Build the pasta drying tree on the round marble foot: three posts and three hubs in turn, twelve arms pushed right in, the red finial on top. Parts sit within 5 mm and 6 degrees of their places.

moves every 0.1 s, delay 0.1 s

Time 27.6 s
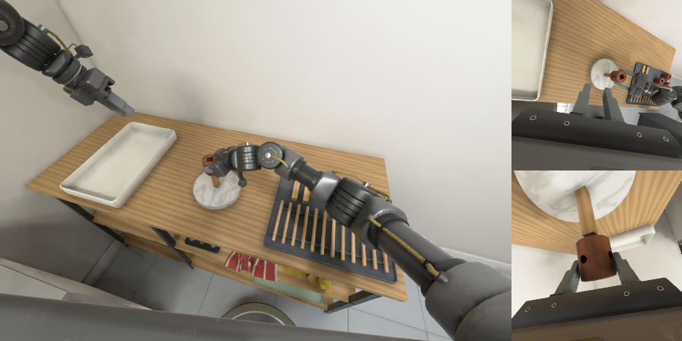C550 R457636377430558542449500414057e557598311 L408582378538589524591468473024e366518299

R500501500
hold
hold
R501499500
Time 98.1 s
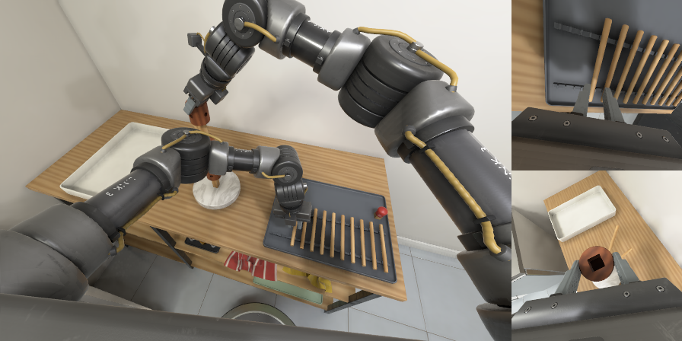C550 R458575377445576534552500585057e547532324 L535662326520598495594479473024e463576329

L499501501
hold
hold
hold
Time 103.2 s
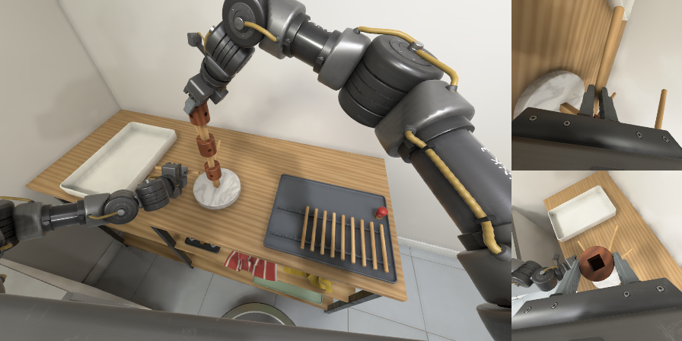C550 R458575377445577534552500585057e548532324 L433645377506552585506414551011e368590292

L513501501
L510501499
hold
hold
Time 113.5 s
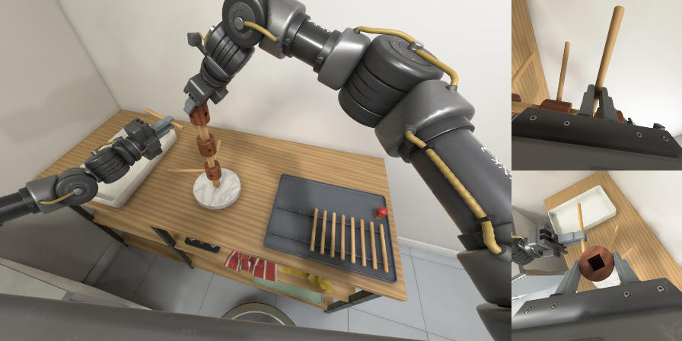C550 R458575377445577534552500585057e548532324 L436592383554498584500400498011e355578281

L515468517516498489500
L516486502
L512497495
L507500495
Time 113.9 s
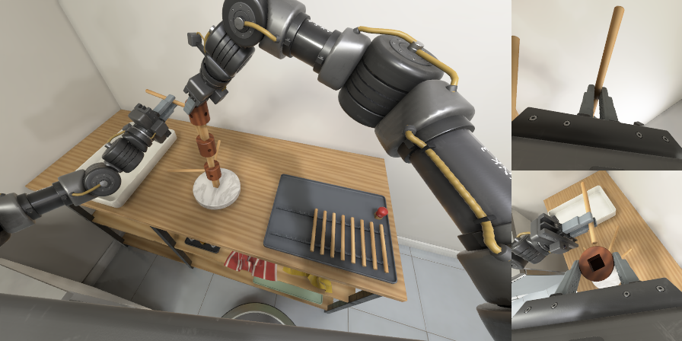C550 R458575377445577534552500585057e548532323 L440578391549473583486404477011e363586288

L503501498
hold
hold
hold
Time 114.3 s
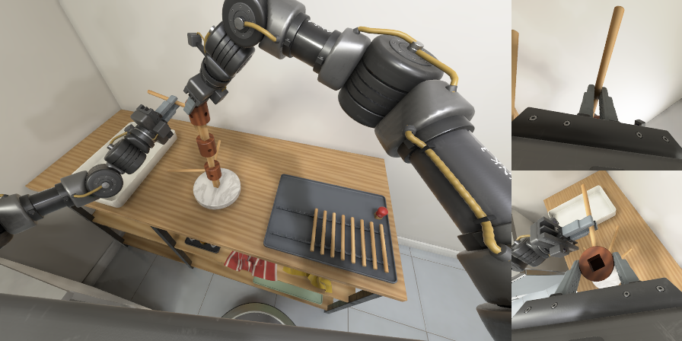C550 R458575377445577534552500585057e548532324 L441578390549473583486404477011e363587289

hold
L502500499500500500504
L504500498
L506500497
L508500496
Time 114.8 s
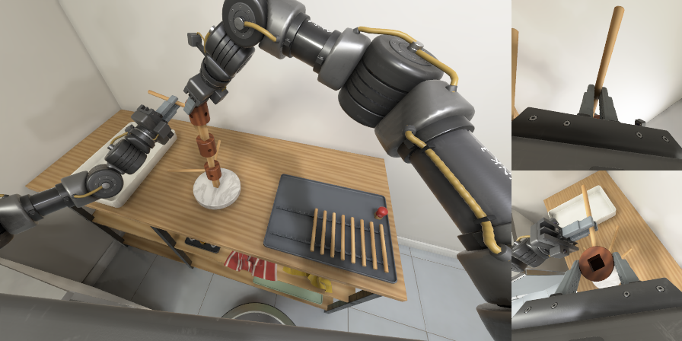C550 R458575377445577534552500585057e548532324 L442578390549473583486404477011e364587289

L510500495
L511500494
L510501495
L508501495
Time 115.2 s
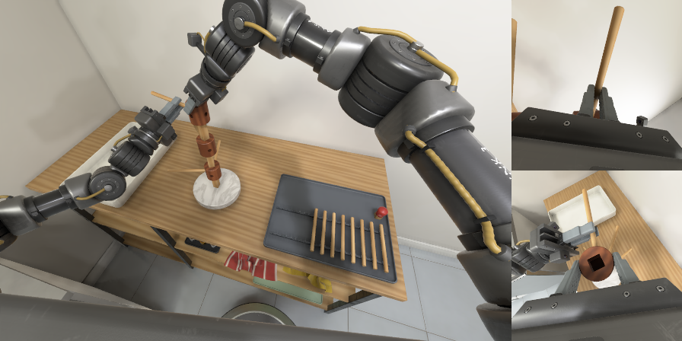C550 R458575377445577534552500585057e548532324 L445578388549473583486404477011e364589289

L505501497
L504500498
hold
hold
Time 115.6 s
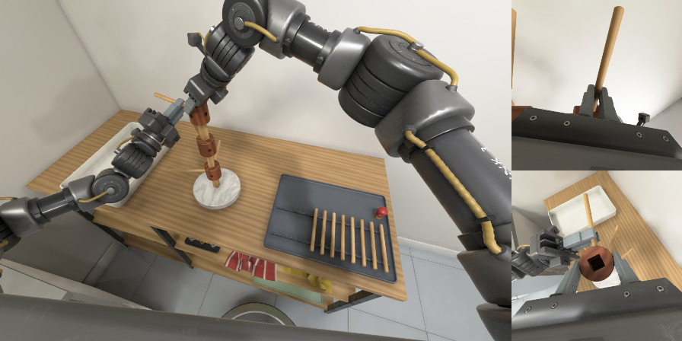C550 R458575377445577534552500585057e548532324 L447578386549473583486404477011e365590289

hold
L501501500499501498500
L501501500498501496513
L500501500
hold
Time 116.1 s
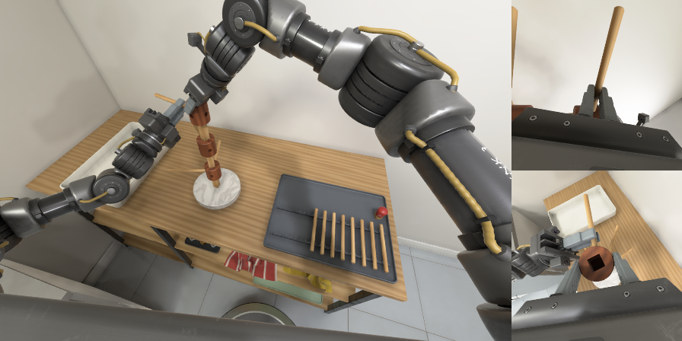C550 R459575377445577533552500585057e548532324 L448579386549473583484404478011e365590289

hold
hold
hold
L493504493
L485507485500500502500
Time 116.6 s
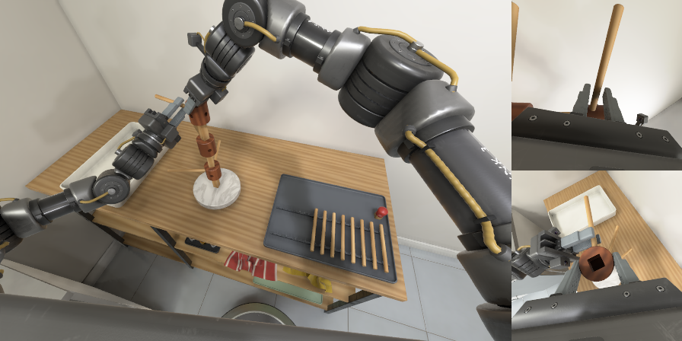C550 R458575377445577534552500585057e548532324 L448579386549473583483404478024e365590289

L478514477502498511500
L478519474504498521500
L484525475505498530500
L493527479506500534500e481474484
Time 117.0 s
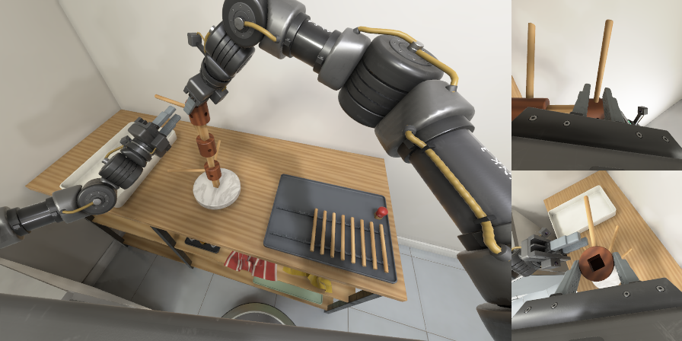C550 R458575377445577534552500585057e548532324 L441583378550477583496403476024e359586282

L501530481507502536500
L505530482508503536500
L508530481508505535500
L510529480509506535500
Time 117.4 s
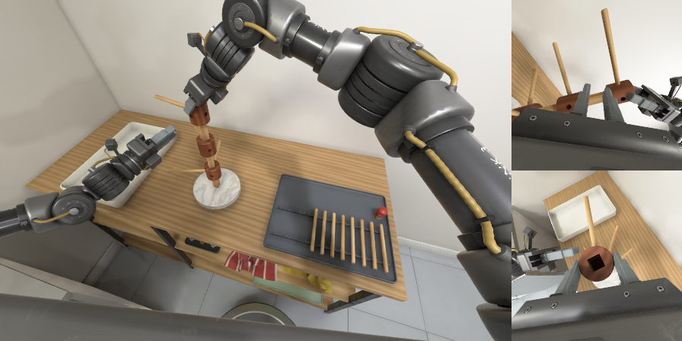C550 R458575377445577534552500585057e548532324 L440594370558495581538414467024e353578276

L513528479510508535500
L518527478511510534500
L521526478512511533500
L524526478513512532500
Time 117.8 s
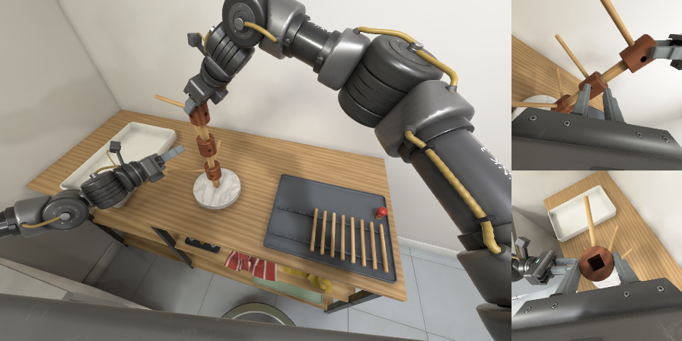C550 R458575377445577534552500585057e548532324 L444605362564512576568444452024e352576275

L526525478514512531500
L528523477514513531500e507506511
L531523477515514530500e509509514
L533523477515515530500
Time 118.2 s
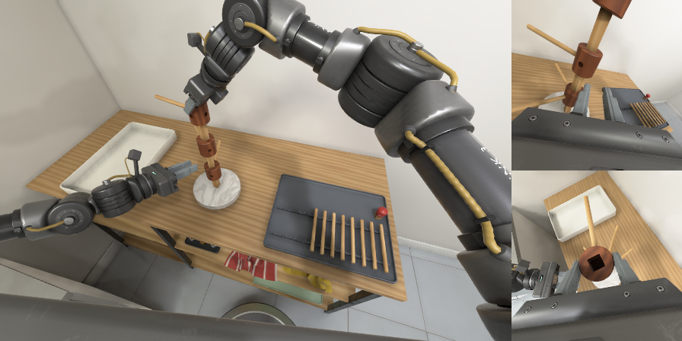C550 R458575377445577534552500585057e548532324 L454614354567526569574484434024e353578277

L537523477516516529500
L539521478516516529500
L542520479517517528500
L544520480517517528500
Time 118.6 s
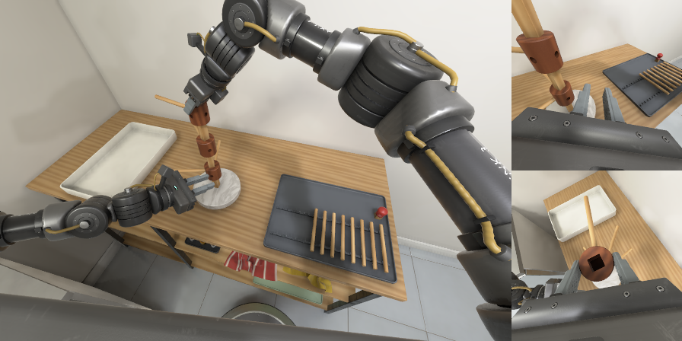C550 R458575377445577534552500585057e548532324 L467623345568539562557526422024e359584284

L547520481517517527500
L549520482517517527500e543530530
L551520484518518527500e548528532
L552520485518519527500e554527531
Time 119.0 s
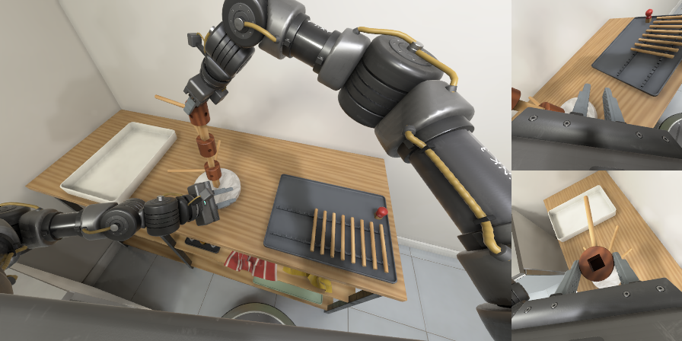C550 R458575377445577534552500585057e548532324 L485630337565549557523559423024e373596294

L553519487517519526500e559525529
L555519489517518526500e564521529
L556519492517518526500
L557520494517519526500
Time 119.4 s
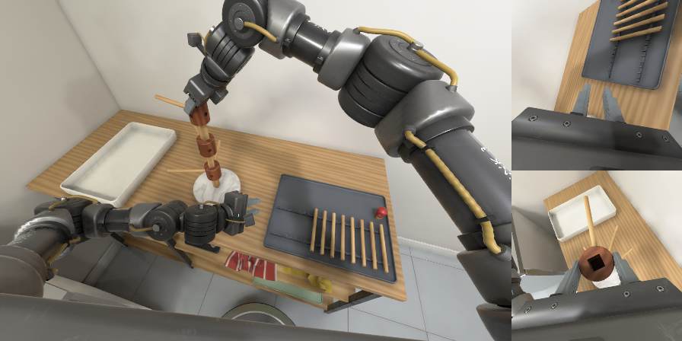C550 R458575377445577534552500585057e548532324 L505638332560558554481577439024e394606305

L556520497517519526500
L555521498517519526500
L554521501516519527500
L553521503515519527500
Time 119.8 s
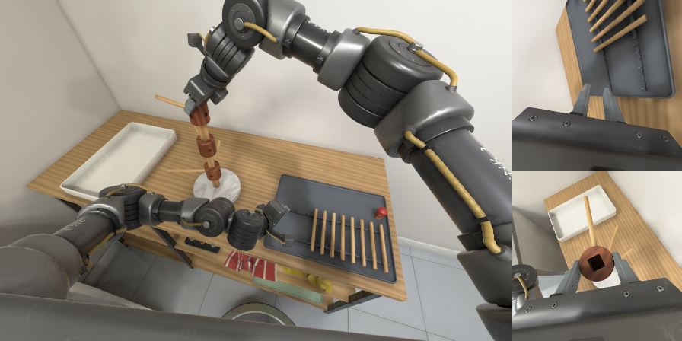C550 R458575377445577534552500585057e548533324 L527645331553565555443575466024e422607316

L550522505515519527500
L546523506514520527500
L541524507513520528500
L534524507512519527500
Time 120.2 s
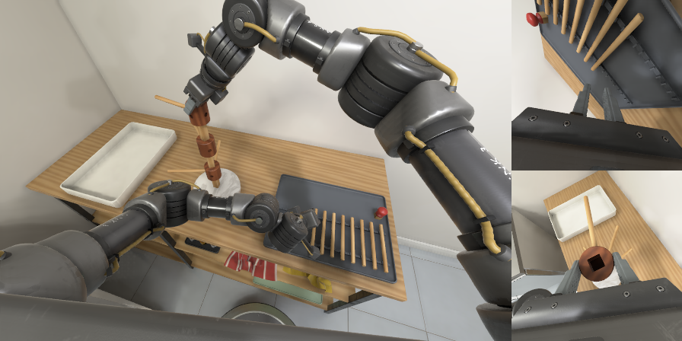C550 R458575377445577534552500585057e548533324 L546654332542571557415552499024e450605317

L523520505510517522500
L512515504507513516500
L504509502503508509500
hold
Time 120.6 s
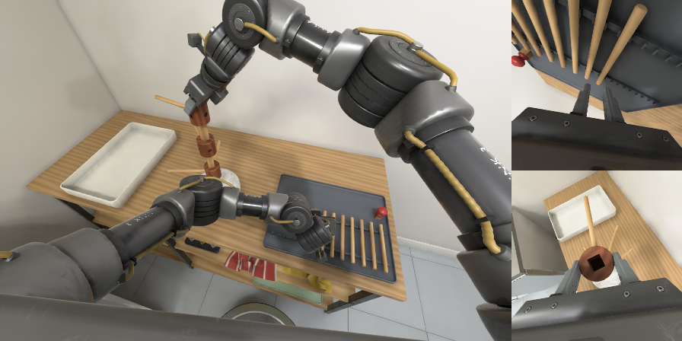C550 R458575377445577534552500585057e548533324 L556662334533574558406523525024e468600316

hold
hold
hold
L500512499
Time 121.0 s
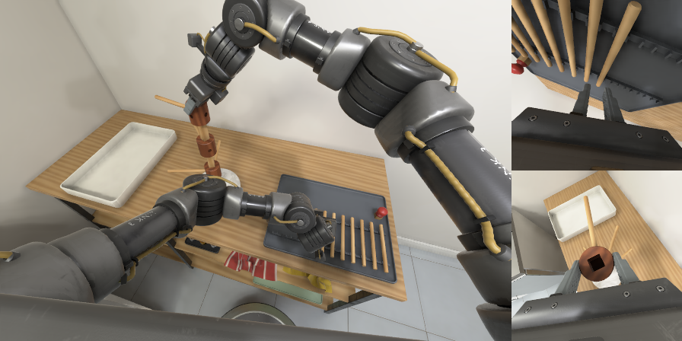C550 R458575377445577534552500585057e548533324 L557663335532575558406519528024e470599316

L499523498499499500500
L499527499
L500522500
L500515500
